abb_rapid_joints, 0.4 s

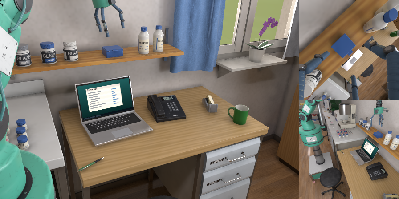R joints -59 42 20 38 -12 73 152, 588 825 496, 23 1 -97, 97 0 23, 128. Torso joints 249. Camera 159 -534 799, 40 81 -44, 90 -43 3
MoveAbsJ [-59.2,42.0,20.4,37.9,-11.7,72.8,151.7], vmax, fine, tool0;
g_MoveTo 128.0;
Set_torso [249.3];

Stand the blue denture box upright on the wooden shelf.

MoveAbsJ [-59.1,41.2,20.5,38.6,-11.6,73.3,151.5], vmax, fine, tool0;
